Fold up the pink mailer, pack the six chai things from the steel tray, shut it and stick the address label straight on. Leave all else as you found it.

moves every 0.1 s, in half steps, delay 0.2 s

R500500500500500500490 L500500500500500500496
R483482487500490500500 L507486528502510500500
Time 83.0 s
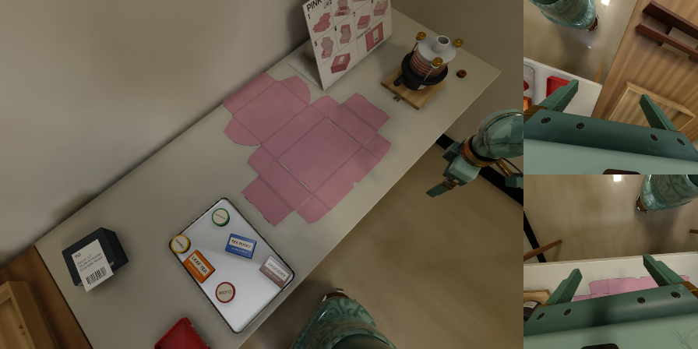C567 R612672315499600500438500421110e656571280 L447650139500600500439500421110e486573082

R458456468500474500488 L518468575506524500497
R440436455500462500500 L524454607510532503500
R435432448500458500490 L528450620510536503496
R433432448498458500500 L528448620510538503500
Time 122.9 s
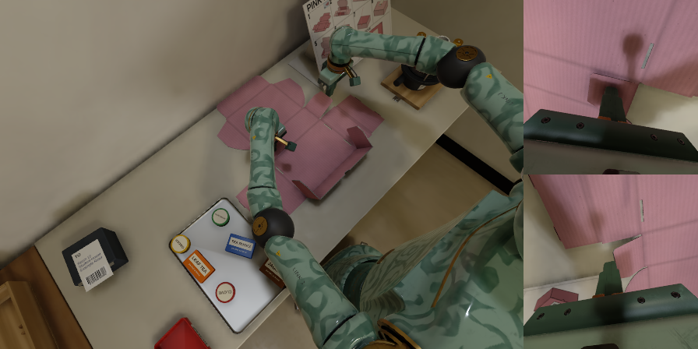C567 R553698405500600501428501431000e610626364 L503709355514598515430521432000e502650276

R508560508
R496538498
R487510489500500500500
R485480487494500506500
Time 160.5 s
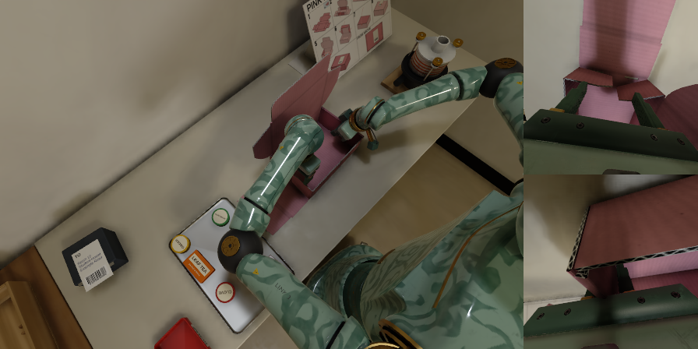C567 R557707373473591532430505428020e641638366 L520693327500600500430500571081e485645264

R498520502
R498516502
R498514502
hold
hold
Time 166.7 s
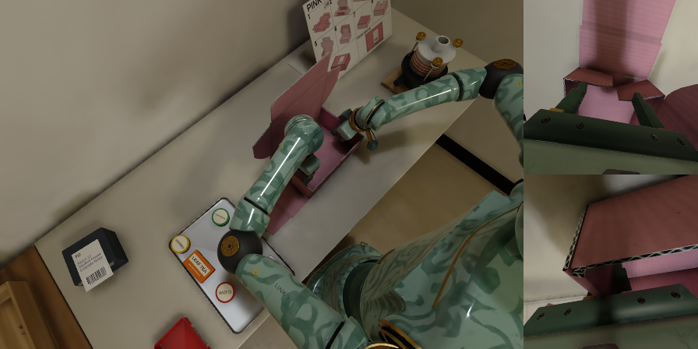C567 R557707373472590533430504429016e641639366 L519693327500600500430500571081e485645264

hold
R502524504506502498496
hold
R502524504506502498496
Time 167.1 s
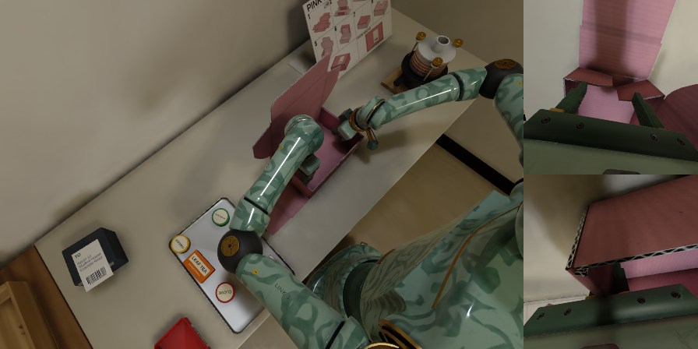C567 R557707373472590532430504428012e641639366 L519693327500600500430500571081e485645264

hold
hold
hold
R502526504508502498510
R502528504508502498509
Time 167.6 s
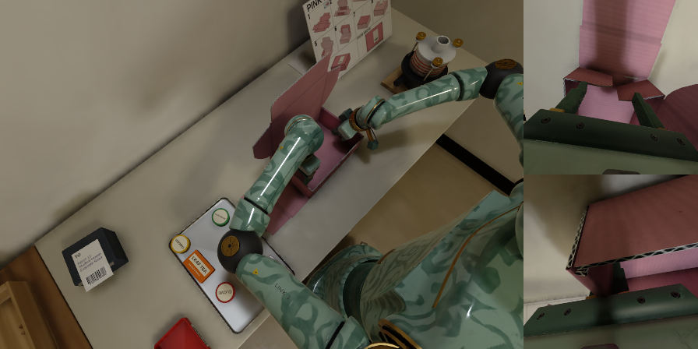C567 R557707373472590532430503428011e642639366 L519693327500600500430500571081e485645264

R502528504
R502530502
hold
R500530502e496510498
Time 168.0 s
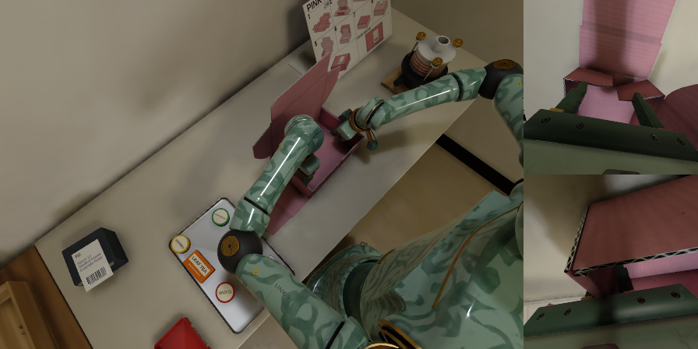C567 R557707373473590533430505429020e641639366 L519693327500600500430500571081e485645264

R500532502
hold
R500534502
hold
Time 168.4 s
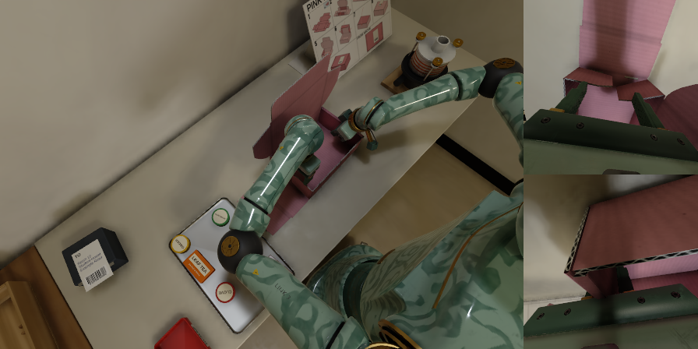C567 R558708373474591533430506429020e640638366 L519693326500600500430500571081e485645264

R500536502
hold
R500538504
hold
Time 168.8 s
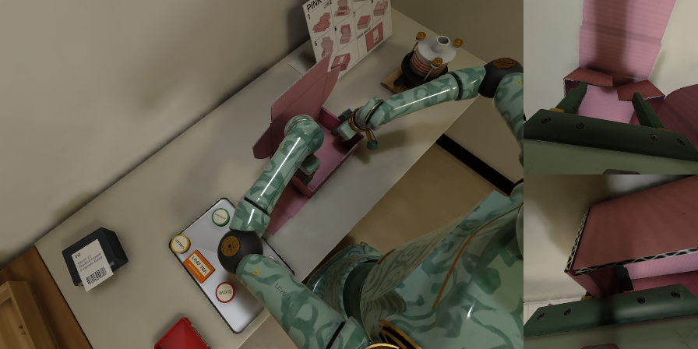C567 R558708373474591533430506429020e640638366 L519693326500600500430500571081e485645264

R500540504
hold
hold
hold
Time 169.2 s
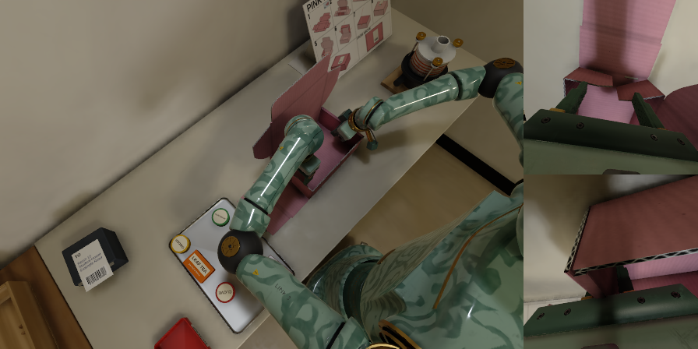C567 R558708373474591532430506429020e640638366 L519693326500600500430500571080e485645264

hold
R498526504506500504500 L502512498
R496512506506498504500 L502502496
R494498508 L502490496
R493488510508498506490 L502480496
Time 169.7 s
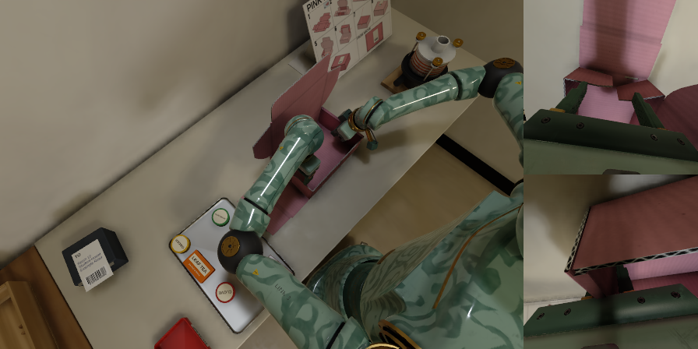C567 R558708373475591532430505428020e640638366 L520693326500600500430500571081e485645264

R494486504 L502474498
R498490500 L496474494500496500474
R500496500502500500497 L472482470500472500500
R504502502 L445494449500446500460
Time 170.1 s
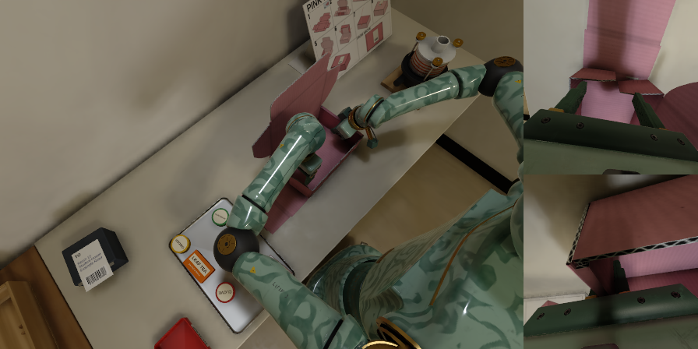C567 R557706374472590533432506427011e641637366 L520689326500600500430500571082e483642264

R515502513504504500500 L433504442500430500481e450492431
R533502522504508498500 L439510449500430498487
R540502530504510498500 L448518461500430498500
R539504528504508498500 L454524470500430500491
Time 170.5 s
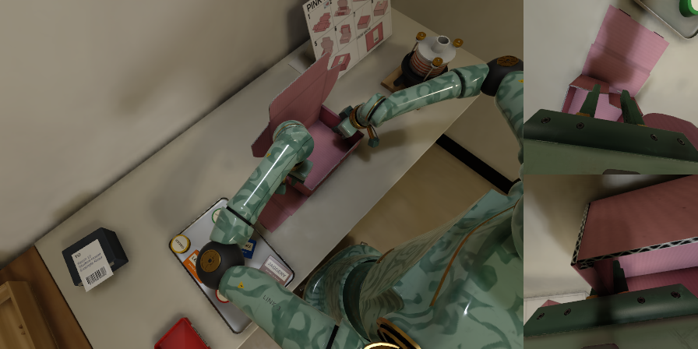C567 R558705375472590533431505428010e643637366 L511687317500600500411499545037e475638255

R525516517 L457528474498428500500
R510526507 L459528474498430500492
R502522504 L459530476500430500500
L459532476500430500490
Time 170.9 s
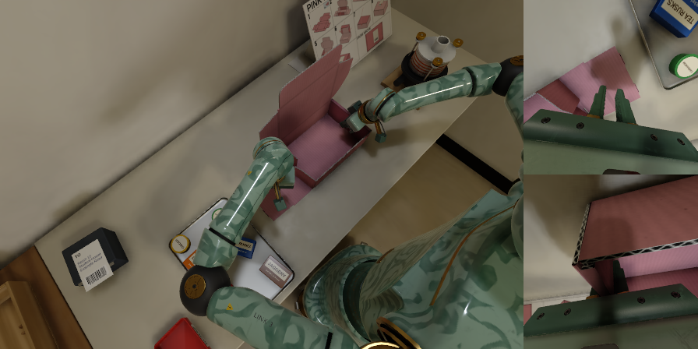C567 R565706380473590534427504431010e649637365 L500691311500600500400500495018e470638245

L459532478500430498500e492512464
R502516502504502496500 L461528480500434500500e492512466
L475516487500458500500
hold
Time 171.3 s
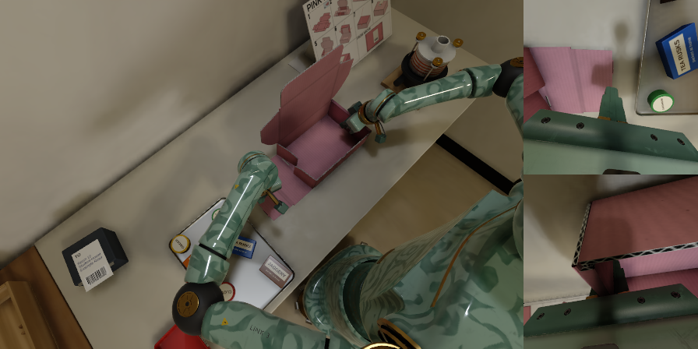C567 R565707380472590534428504431010e649637365 L492698305500600500416500446000e468639238

hold
L500500502
hold
L500502502500500500500
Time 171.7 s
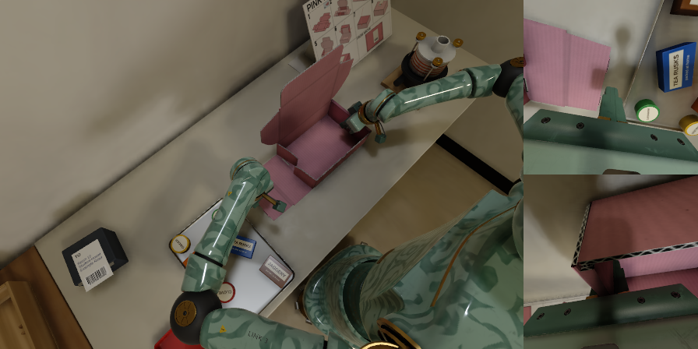C567 R565707380472590534427504431010e649637365 L489700303500600500427500432000e467639235

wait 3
L494518508500502500500
L487536515500504500500
L491548512500504500500
L496548506
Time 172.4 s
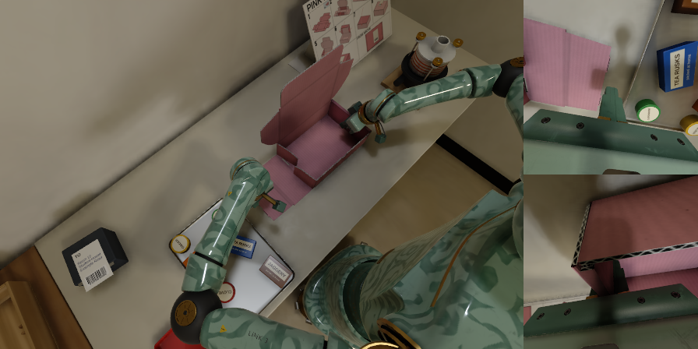C567 R565707380472590534427504431010e649637365 L488701304500600500427500432000e467640235

L500542502
L504530504
L510516509
L513508515
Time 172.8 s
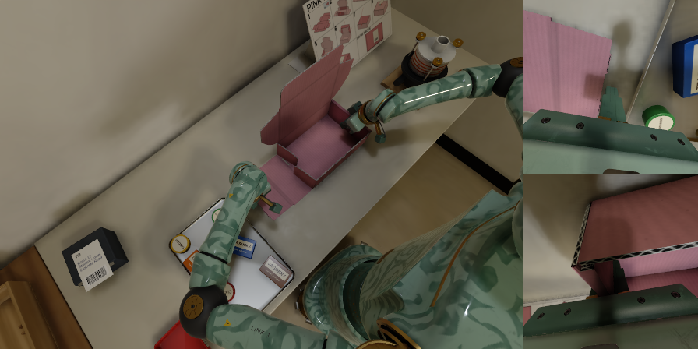C567 R565707380472590534427504431010e649637365 L487710306500600500426500433000e469645236

R502516502 L515506515
L509502511
L508500506
L508498506
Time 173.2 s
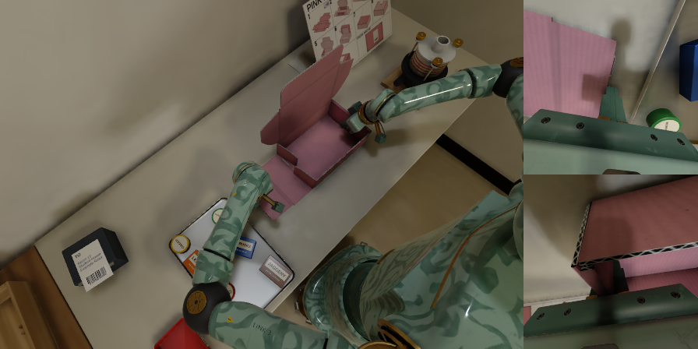C567 R565707380472590534427504431010e649637365 L488712307499600499426499433000e470646238

L508490506
L508480508
L510466509509500490500
L513456511515500483500
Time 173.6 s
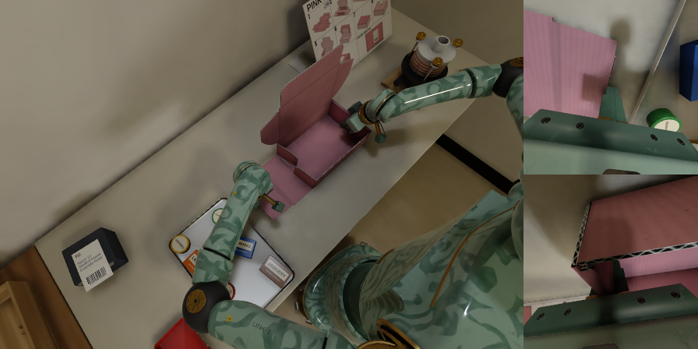C567 R565707380472590534427504431010e650637365 L488711307499600499426499433000e470646238

L519450515521502475500
L525452521523502473500
L531458526523500475500
L536466532519500477500
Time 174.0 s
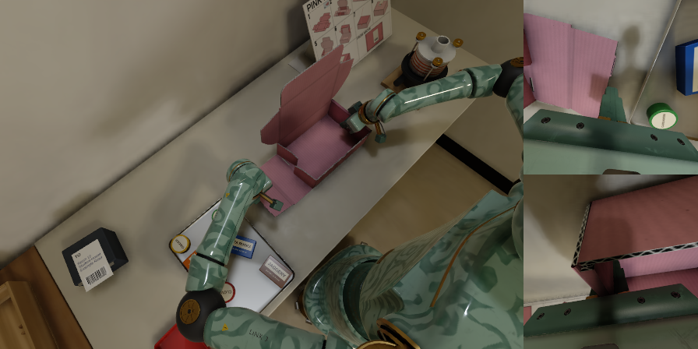C567 R565707380472590534427504431010e650637365 L490703308509599508426512434000e468643234

L540476534513500485500
L538486534507502490500
L527492523
L511498511502500498500
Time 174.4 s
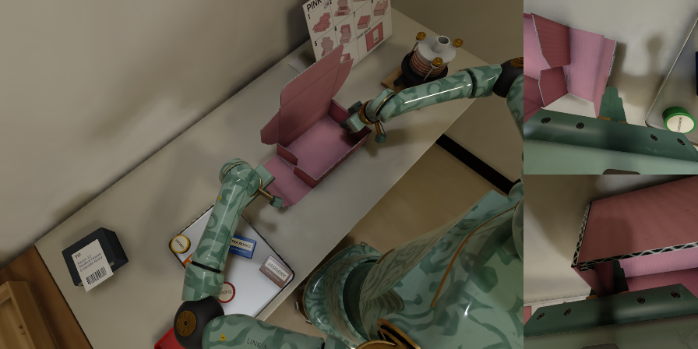C567 R565707380472590534427504432010e650637365 L496696314522595521429530436000e468644232

hold
hold
hold
hold
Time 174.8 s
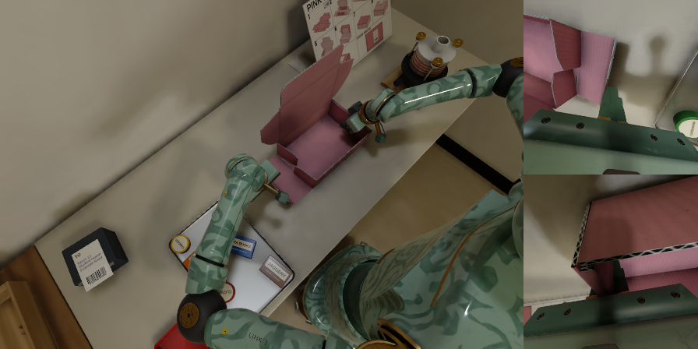C567 R565707380472590534427504432010e650637365 L499695316524595522430533437000e468644235

hold
L508494508511500487537
L513492515521500475540
L515500515528502467540
L515510515532502464531
L519518519534500462500
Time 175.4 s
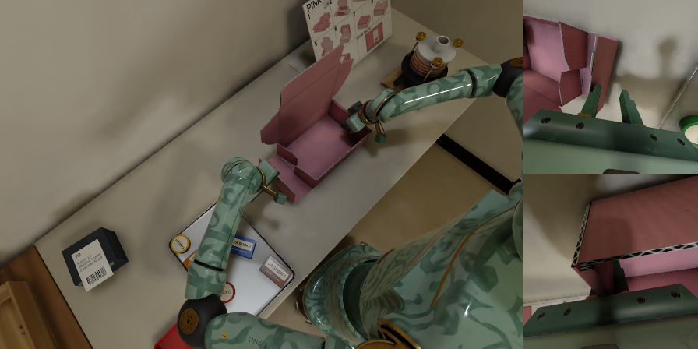C567 R565707380472590534427504431010e650637365 L501693318532590529433543440040e468647232

L525522523534500464505
L531526528528500469500
L534526532521500477492
L538512534
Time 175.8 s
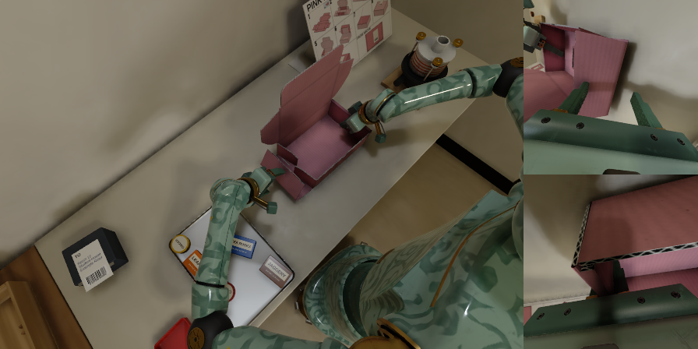C567 R565707380472590534427504432010e650637365 L504696321553570548448571454075e472657224

L540496536498500500495
L536478532489500509500
L529466526487500513500
L517474515491500510500
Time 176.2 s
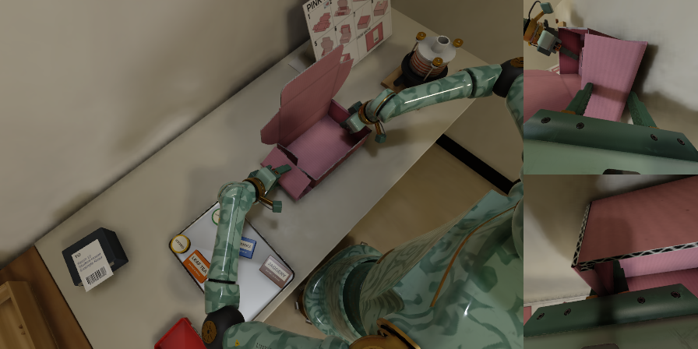C567 R565707380472590534427504432010e650637365 L512699328560560553455580460063e476664227

hold
L500500500500500502500
hold
hold
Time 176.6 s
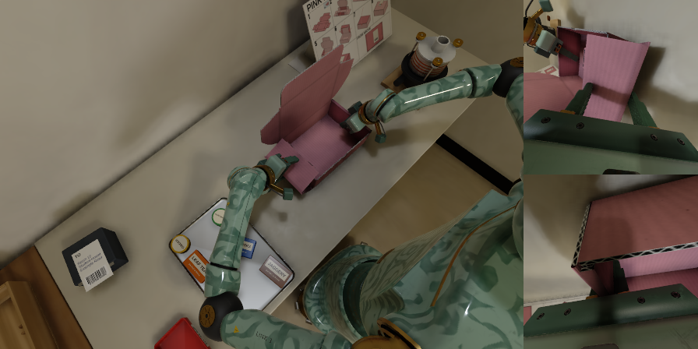C567 R565707380472590534427504432010e649637365 L516694331556567549450574455063e475659233

hold
hold
L513492515494500506497
L529486528489500513500
L536488534483498521500
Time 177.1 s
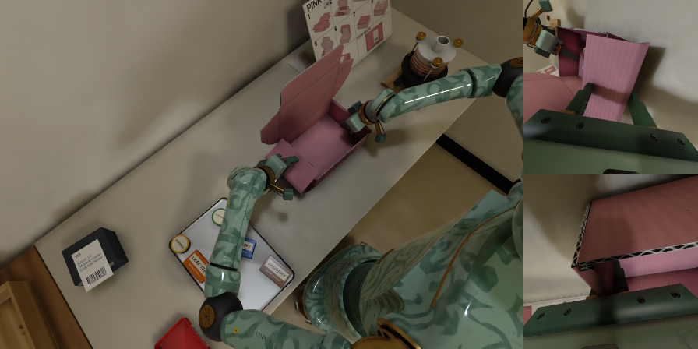C567 R565707380472590534427504432010e650637365 L516694331555567549450574455062e475659233

L530500530481496527500
L521506525480494533500
L511512519482492539500
L503514514486492541500
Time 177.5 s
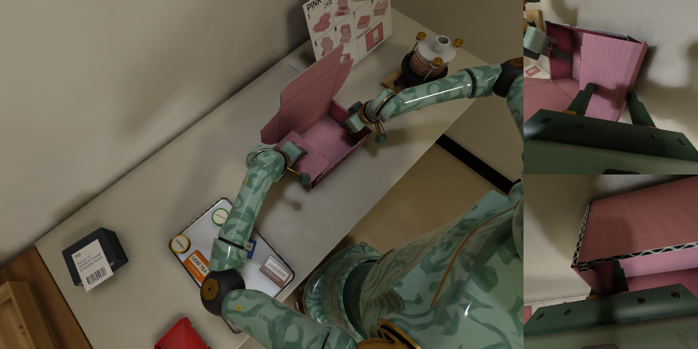C567 R565707380472590534427504432010e649637365 L522693337542581541440559446060e476653245

L499516512490492544495
L497518510492492544500
L496520508494492544492
L492524504494494544500
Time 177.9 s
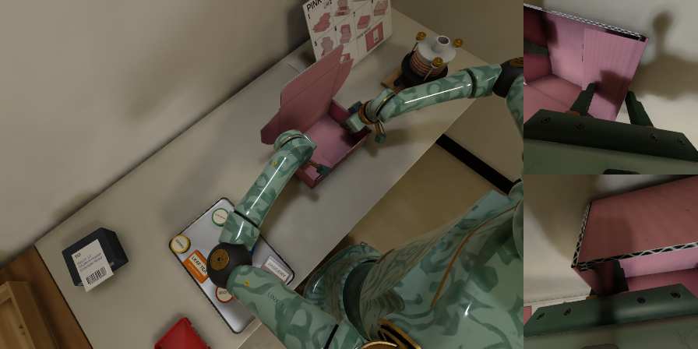C567 R565707380472590534427504432010e649637365 L523695340513593534429533438055e480646257

L486534503496494544490
L480546499496496544483
L480544495496498542480
L484532493497500526500
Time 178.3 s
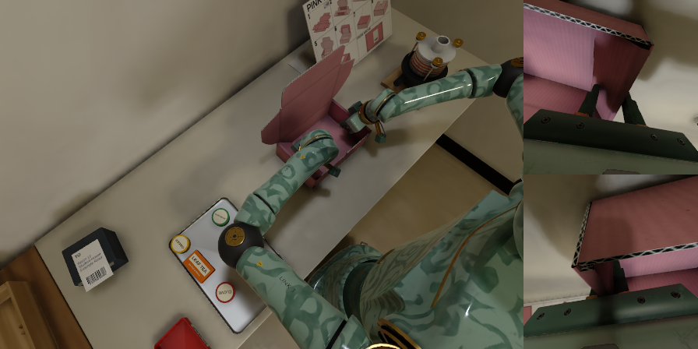C567 R565707380473590535427504432011e649637365 L521700340481593531426507433032e485642266

L488528491495500510490
L487528489496498504490
L485528487494498506490
L485528487492498506490
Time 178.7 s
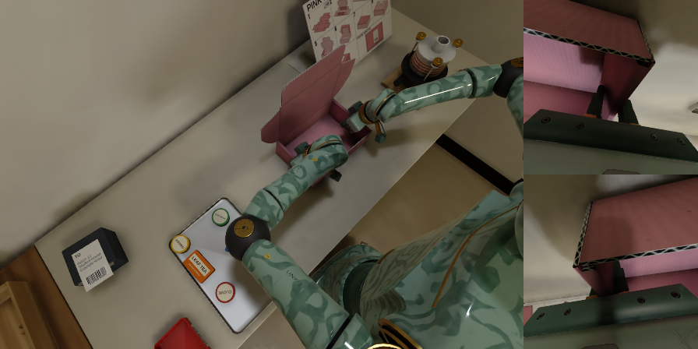C567 R565707380473590535427504432010e649637365 L519702340469589532425498434023e489642270

L487530489492498506490
L487536489
L487542489490498507500
L487550489
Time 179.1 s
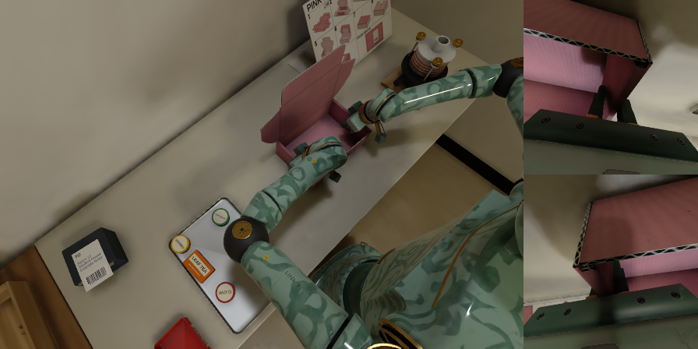C567 R565707380473590535427504432010e649637365 L519702340470589533425499434020e488642269

L487558489
L487564489
R496504504500500500500 L496504504500500500500
L496496504498500500490
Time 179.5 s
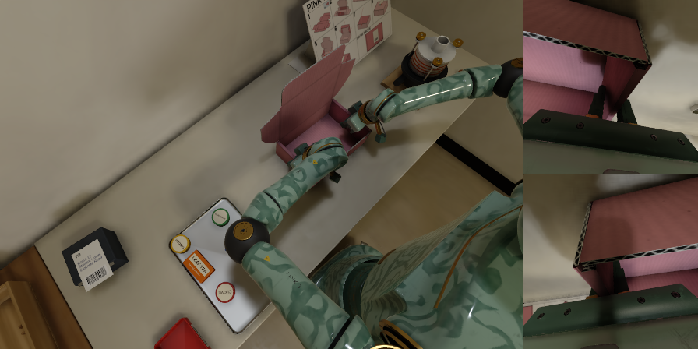C567 R565707380473590535427504432010e649637365 L519702340469589534425499434021e488643269

hold
hold
hold
L502510496494500502500
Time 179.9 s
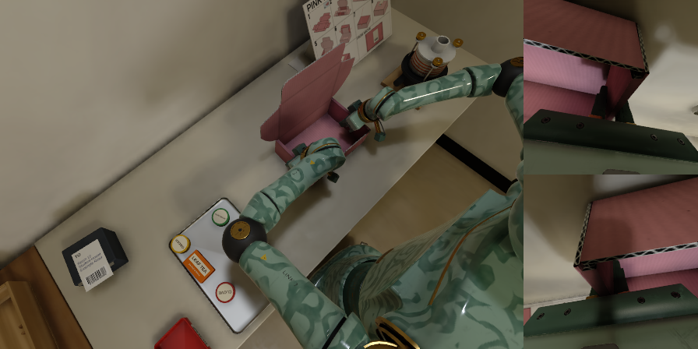C567 R565707381472590533427502432010e650637365 L518703340469589534425499434014e487643268

L500522492492500502510
L499532488490500503500
L497532488488498505490
L497524490490498503487
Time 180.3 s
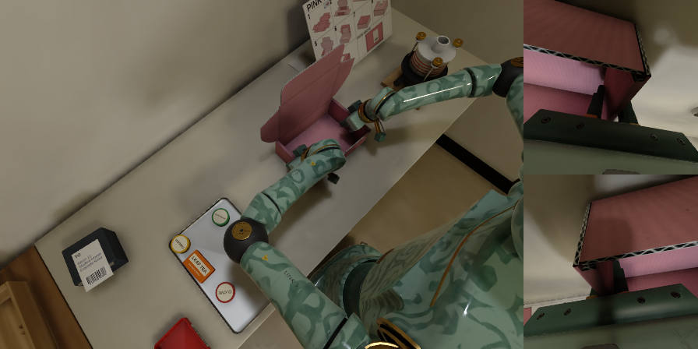C567 R565707381472590534427503432010e650637365 L518705339469589533425498434024e488644268

L494518492494498502488
L496520496
L498518498
L498518496
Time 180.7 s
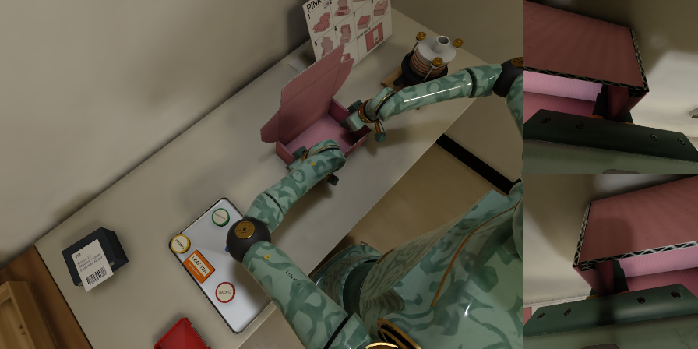C567 R565707381472590534427503432010e650637365 L518707339468590530425495434012e489645269

L498520496496500502497
L498520496
L498522496494498504500
hold
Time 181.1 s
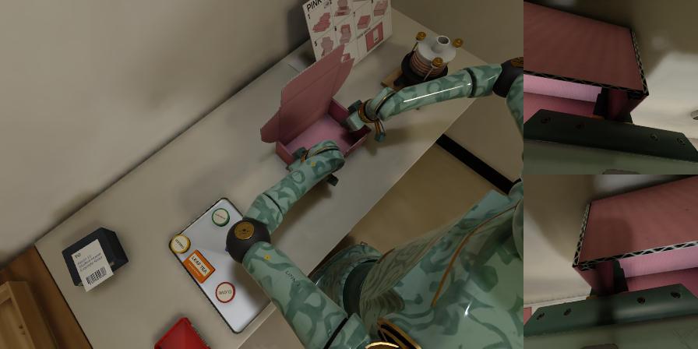C567 R565707381472590534427503432010e650637365 L518708339469590531424496435011e489645268

hold
L498522498496498504503
L498524498496498504509
L500524500
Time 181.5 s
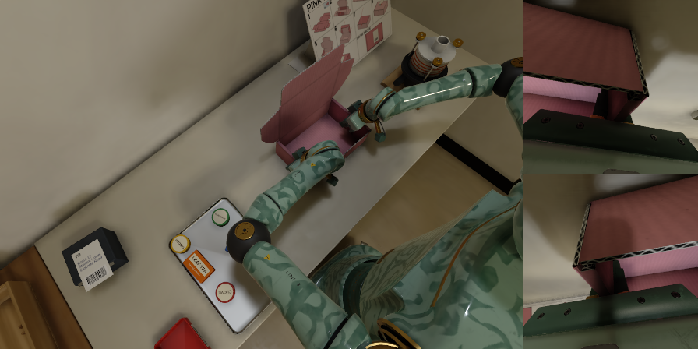C567 R565707381472590534427503432010e650637365 L518708339468590531425496435011e489645268

L500522500
L500524502
hold
L500524502
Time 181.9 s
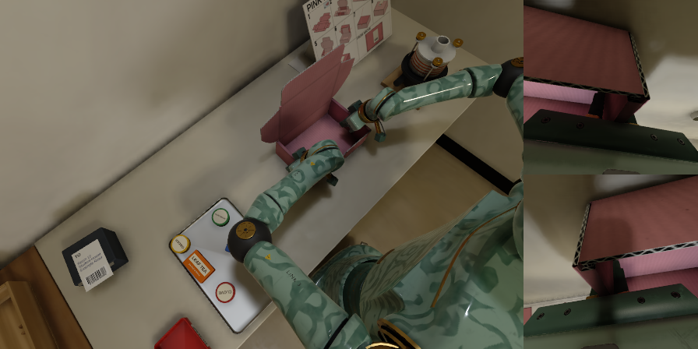C567 R565707381472590534427503432010e650637365 L518709338469591528424494435020e490646269

hold
L500526502
hold
L498528502
